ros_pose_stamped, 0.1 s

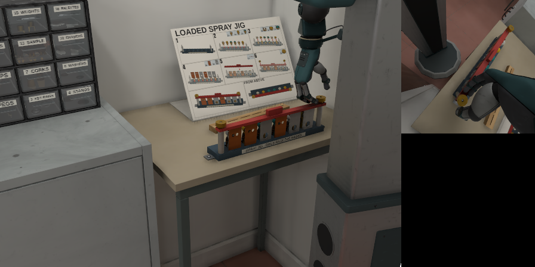R 363 -77 122, 13 -59 -80, -17 78 -60, 38, tips 15 20 125, 23 73 125, 6 73 125. Base. Camera -722 516 551, 89 -20 -42, -23 -97 -2
pose: {position: {x: 0.3631, y: -0.0772, z: 0.1222}, orientation: {x: -0.103, y: 0.943, z: -0.315, w: 0.033}}
gripper: {position: 0.0378}
thumb: {thumb_x: 0.0150, thumb_y: 0.0204, thumb_z: 0.1247}
index: {index_x: 0.0235, index_y: 0.0731, index_z: 0.1252}
middle: {middle_x: 0.0063, middle_y: 0.0733, middle_z: 0.1248}
base: {forward: 0.0000, left: 0.0000, turn_left: 0.000}

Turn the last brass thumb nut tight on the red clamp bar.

pose: {position: {x: 0.3605, y: -0.0797, z: 0.1228}, orientation: {x: -0.337, y: 0.887, z: -0.297, w: 0.111}}
gripper: {position: 0.0374}
thumb: {thumb_x: 0.0149, thumb_y: 0.0203, thumb_z: 0.1247}
index: {index_x: 0.0235, index_y: 0.0728, index_z: 0.1252}
middle: {middle_x: 0.0063, middle_y: 0.0729, middle_z: 0.1249}
